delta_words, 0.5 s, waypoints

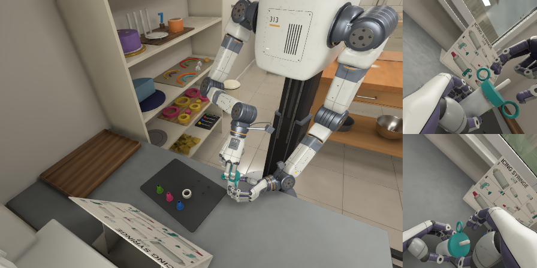R 88 613 516, -3 100 2, -46 1 -89, 61, tips 15 8 124, 24 85 125, 6 85 125, -10 41 66, -21 39 60. L 86 707 517, -93 0 37, 37 3 93, 36, tips 15 -20 124, 22 -71 125, 4 -71 125, -12 -72 121, -28 -69 109. Camera 787, -4 64 77, 100 6 0

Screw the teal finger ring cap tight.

R up 1 near 1 tipaway 1 ccw 61 tipright 2 open 1t500500500i500500500m500501500r500500500l500500500 L near 1 close 15t498469491i499516496m500509497r500504499l501502500
